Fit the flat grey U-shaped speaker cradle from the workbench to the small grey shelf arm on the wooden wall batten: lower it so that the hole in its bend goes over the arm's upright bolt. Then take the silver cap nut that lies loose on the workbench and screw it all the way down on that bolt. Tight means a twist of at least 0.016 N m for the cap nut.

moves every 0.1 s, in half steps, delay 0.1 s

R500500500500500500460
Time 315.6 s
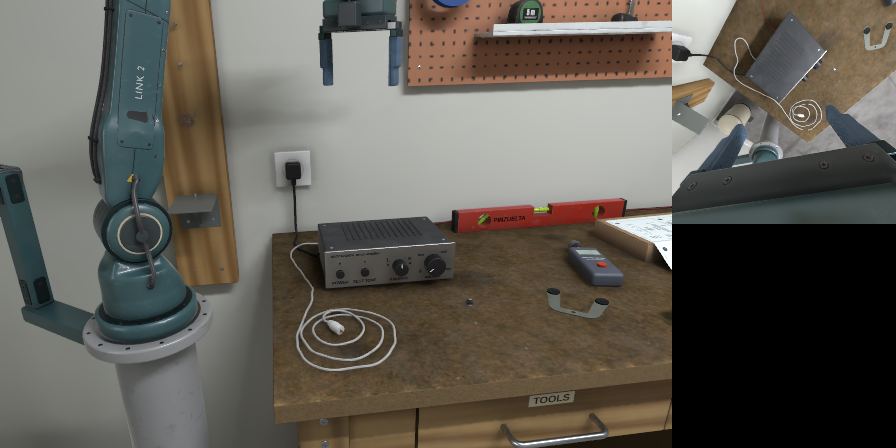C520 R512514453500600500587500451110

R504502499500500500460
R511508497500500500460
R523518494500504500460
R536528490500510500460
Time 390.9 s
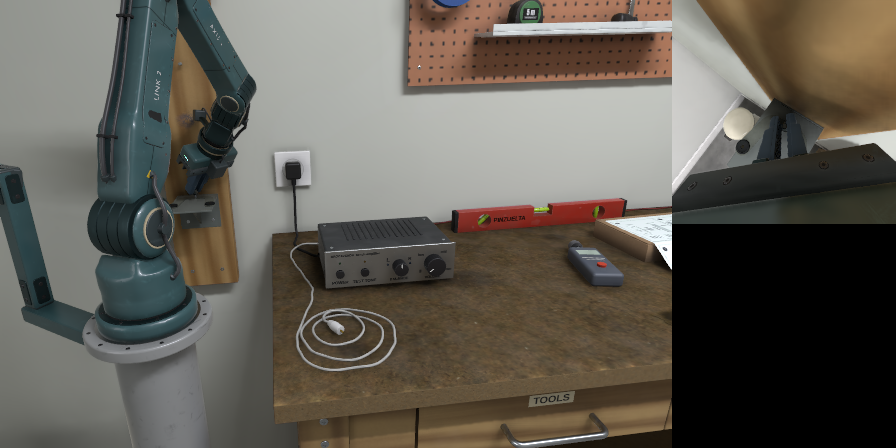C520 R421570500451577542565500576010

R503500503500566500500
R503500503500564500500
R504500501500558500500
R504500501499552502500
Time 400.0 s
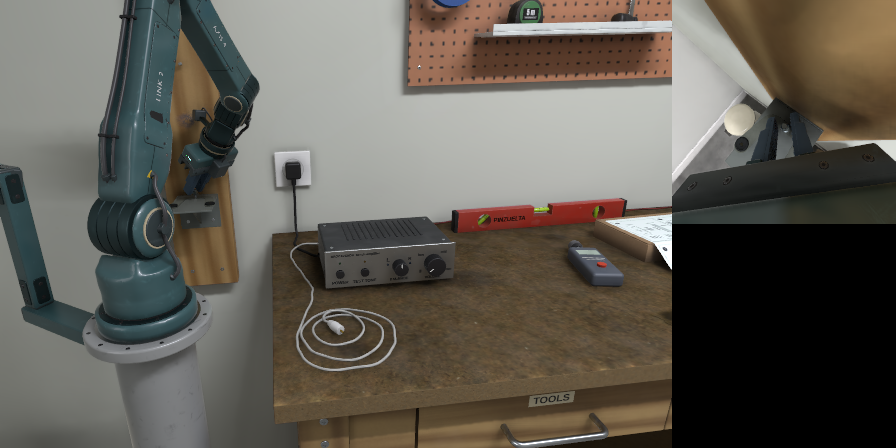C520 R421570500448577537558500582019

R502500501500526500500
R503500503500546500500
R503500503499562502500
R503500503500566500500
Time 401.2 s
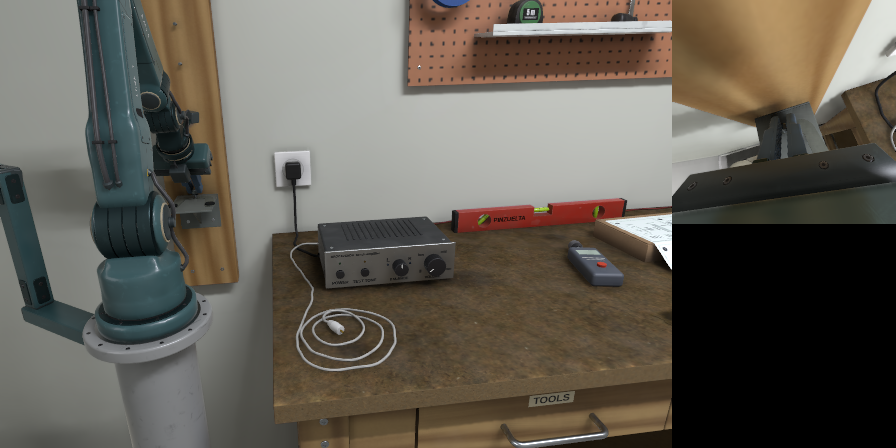C520 R423570500501577564600500498010

R504502499499556502500
R504502499499562502500
R504502499499566502500
R503502499500554500500
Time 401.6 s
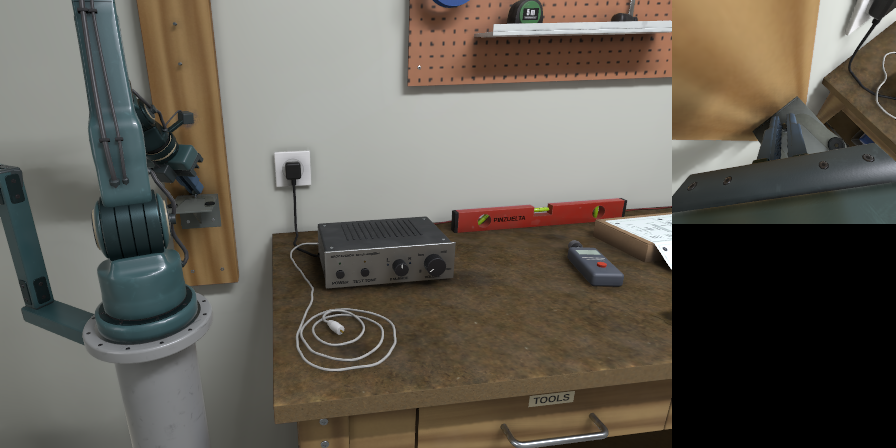C520 R424570500526577559591500460010

R503502499500538500500
R503502499499520502500
R500502500499508502500
hold
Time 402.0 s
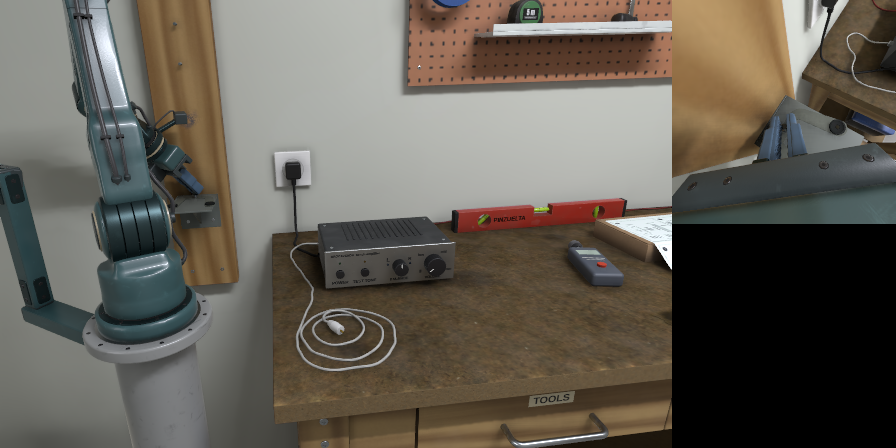C520 R424570500542577549576500435010

hold
R500502500500498500510
R500502500500496500500
R499502502500486500500
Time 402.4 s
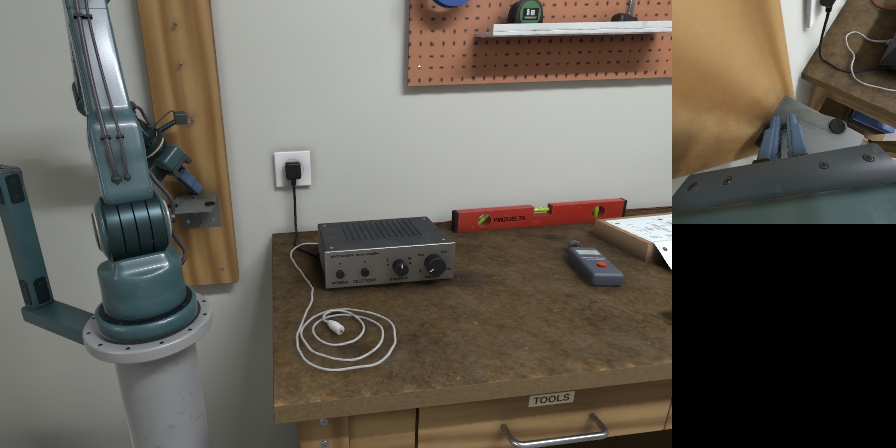C520 R424570500542577549575500434009

R499502502500474500500
R497500501500456500500
R496498501500442500500
R497498501500438500500
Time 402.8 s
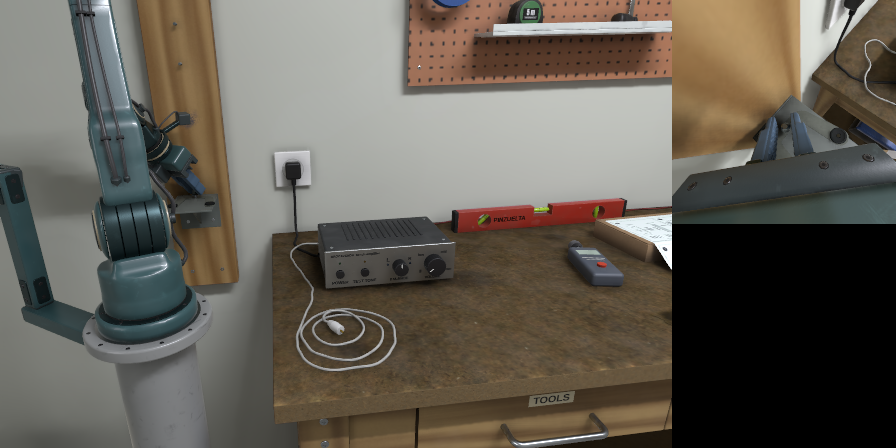C520 R424571500530577557588500453019

R497500501499438502500
R497500501499444502500
R496500501502448501500
R496500501500450500500
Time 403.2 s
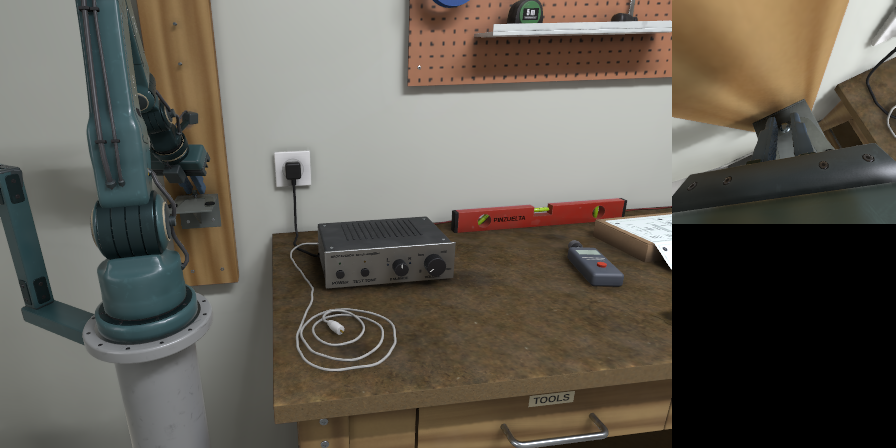C520 R423571500505577564600500492019

R496500499500452500500
R496498499500450500500
R496500499500448500500
R496500501500446500500
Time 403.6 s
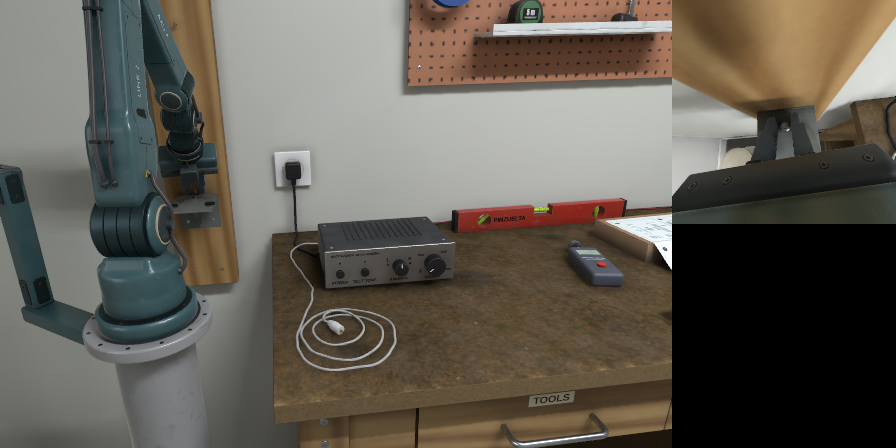C520 R422571500483577562596500527019

R496500499502442501500
R497500497502434501500
R497500497500430500500
R497500497500442500500
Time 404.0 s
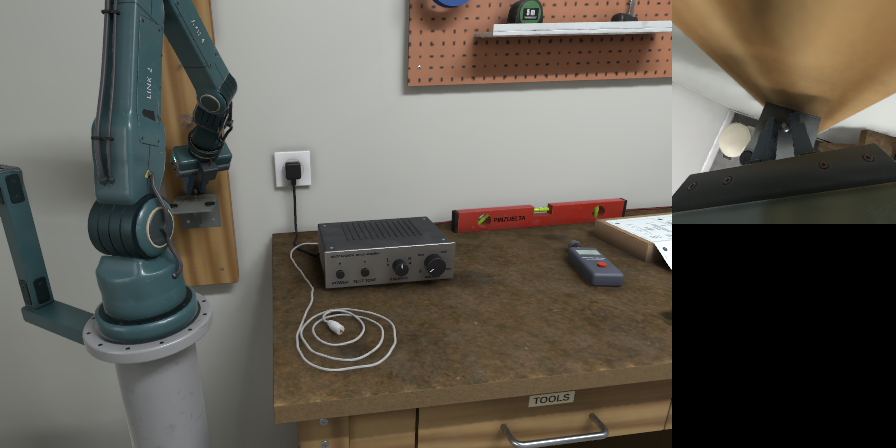C520 R422571500458576549576500565019

R497500497500458500500
R499500497500478500500
R500500500500492500500
hold
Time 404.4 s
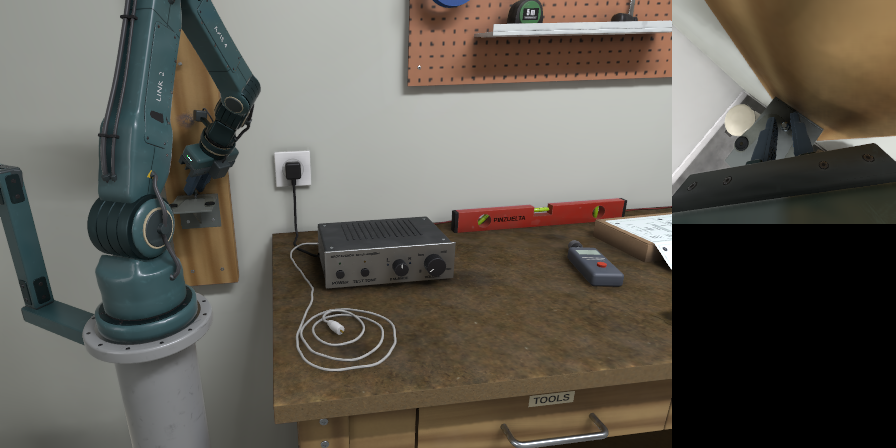C520 R421571499447577537557500582019

hold
R500500500500502500489
R498500499500504500500
R497498501500514500500
R499498502500526500500
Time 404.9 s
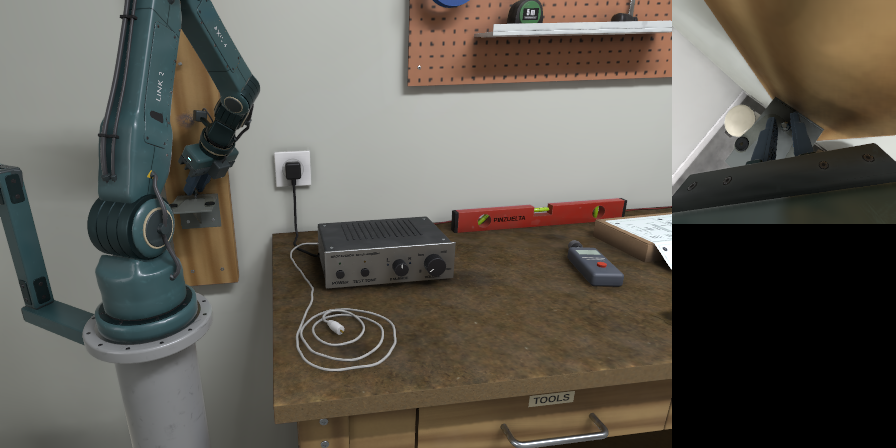C520 R421571499448576538559500581019

R501500503500546500500
R503500503500562500500
R504502501500566500500
R504502501500564500497
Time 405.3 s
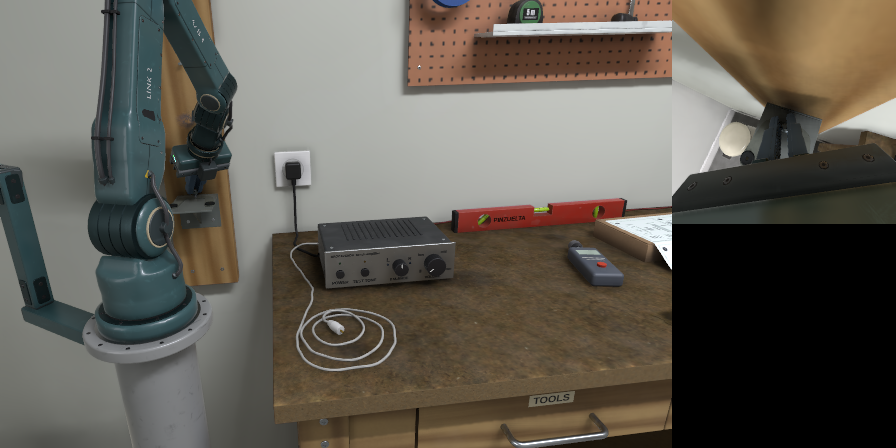C520 R422570500464576554583500556010

R504502501497558501500
R504502501497552501500
R504502499497548501500
R504502499497548501500
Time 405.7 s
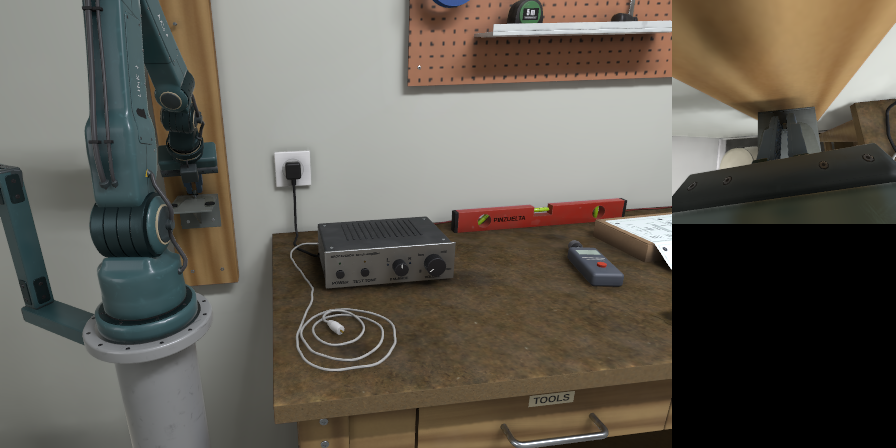C520 R422570500488576563598500519010

R503502499497550501500
R503502499500550500500
R504502499499552502500
R503502499499556502500
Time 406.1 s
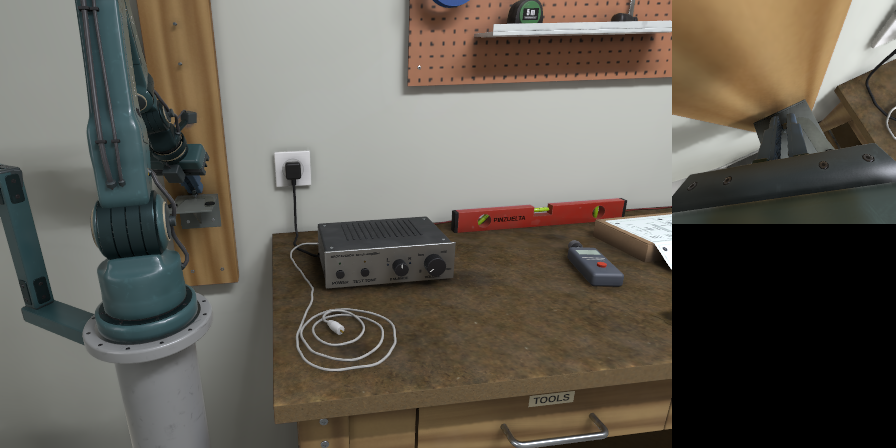C520 R423570500511576564599499484010

R504502499499562502500
R503502497499564502500
R503502499499554502500
R501502498499540502500
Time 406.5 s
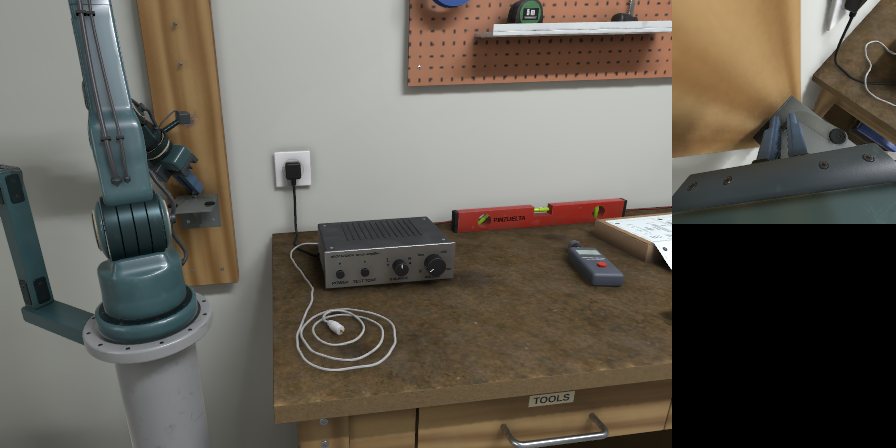C520 R424570500536576554583500445010

R501502498499520502500
hold
hold
R500502500500498500509
R500502500500496500500
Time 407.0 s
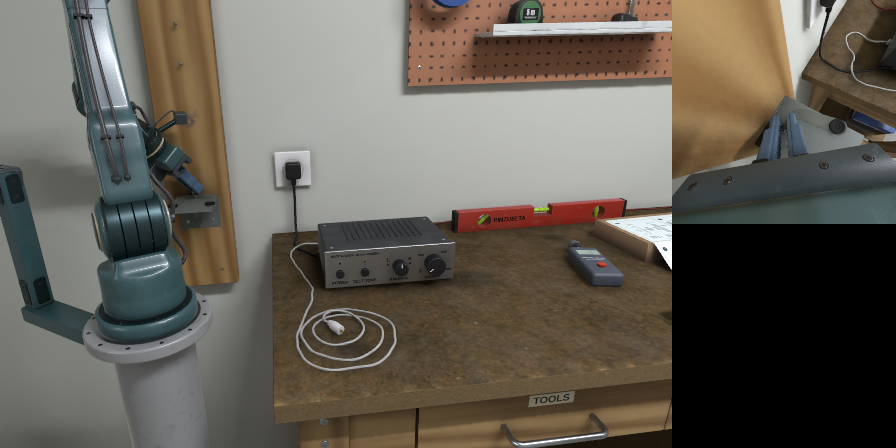C520 R424570500542576549575500434010

R498502499500488500500
R497502501499474502500
R497502501499456502500
R497500503500442500500
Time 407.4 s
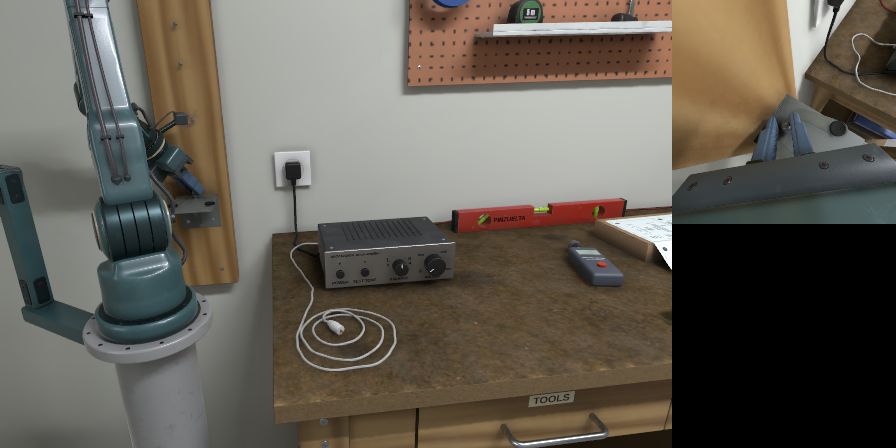C520 R424571500538577552581500441019

R497498501500436500500
R497498501500440500500
R497498501500444500500
R496500501500448500500
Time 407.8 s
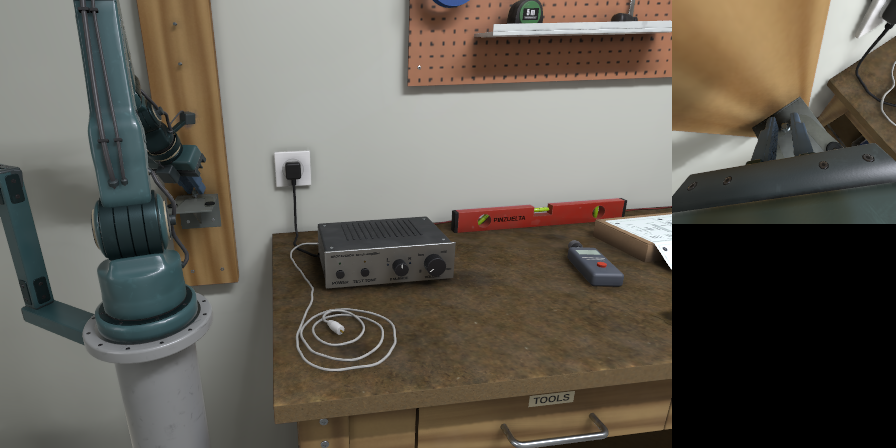C520 R423571500514577563598500479019

R496500499500450500500
R496500499500452500500
R496500499500450500500
R496500501500448500500
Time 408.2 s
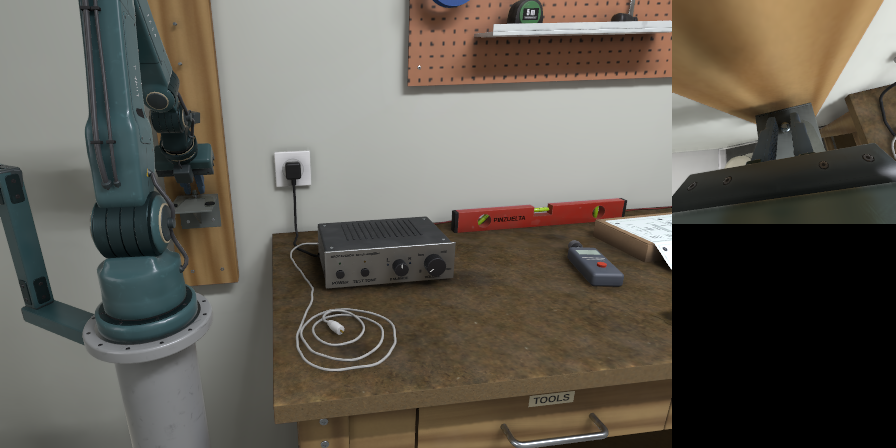C520 R423571500491577563599500514019

R496500501500444500500
R496500499500440500500
R497500497502434501500
R497500495502432501500
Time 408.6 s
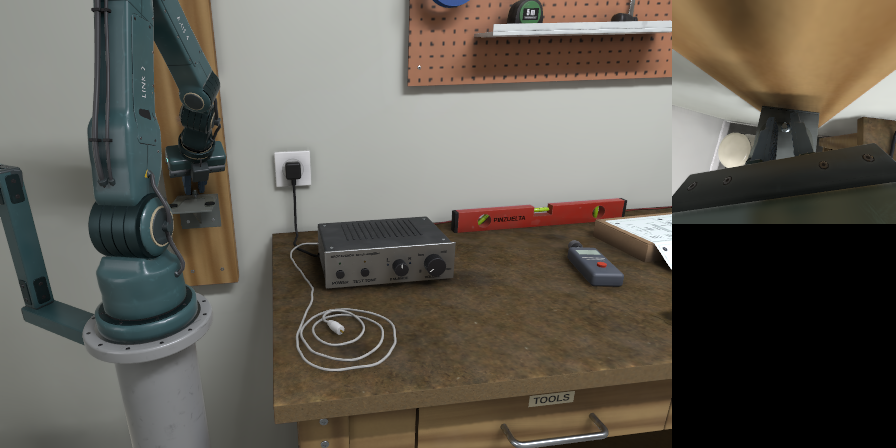C520 R422571500468577555587500550019

R497500497500444500500
R497500497500458500500
R498500499500476500500
hold
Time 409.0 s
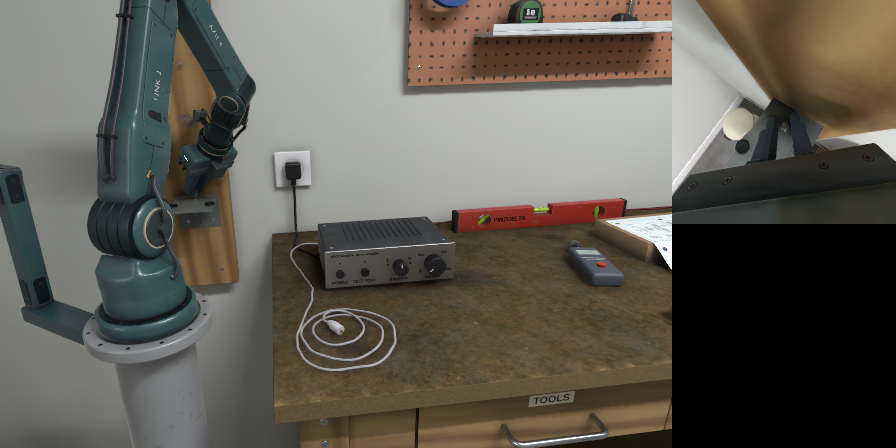C520 R421571499449577539561500580019

hold
hold
R500500500500502500489
R500500500500504500500
R500500500500514500500
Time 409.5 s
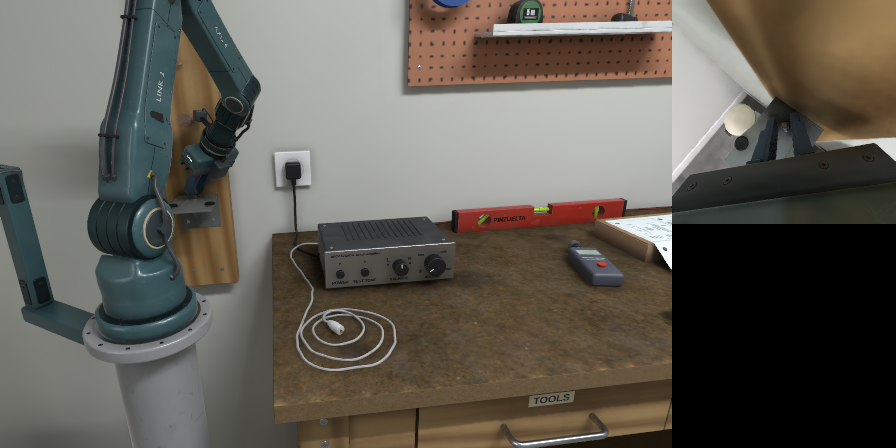C520 R421571499447577537557500582019

R499500502500528500500
R501500503500548500500
R501500503500562500500
R503500503500566500500
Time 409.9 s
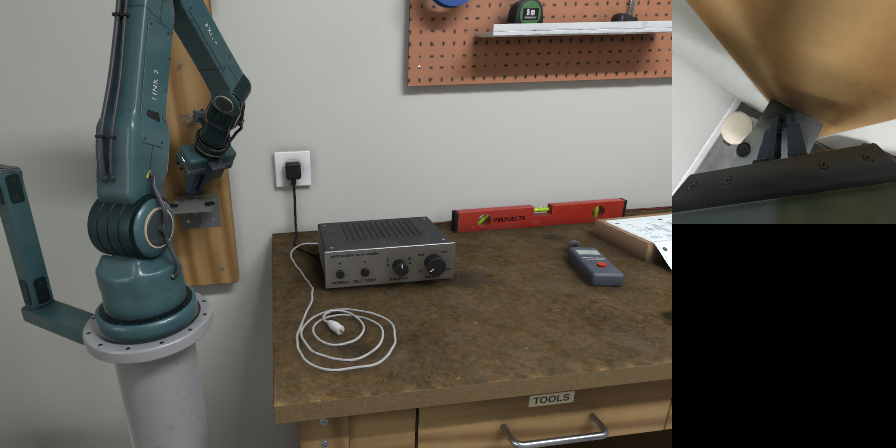C520 R422571500455577546572500570010

R503500503499562502500
R503500503499558502500
R503500503499552502500
R503500503497548501500
